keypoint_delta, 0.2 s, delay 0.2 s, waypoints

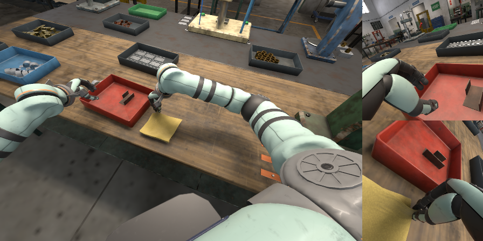R -73 466 396, 13 99 -11, -75 17 64, 0, tips 12 35 105, 18 45 106, 3 41 105. L -311 390 403, 32 85 43, 47 25 -85, 29, tips 13 -19 104, 17 -61 105, 4 -60 105. Camera 496, 4 81 59, 100 -6 0

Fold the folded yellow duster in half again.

R486498498503499497497501503t501509497i499492498m500499499 L501500500496500504501502496t500500500i500500500m500501500
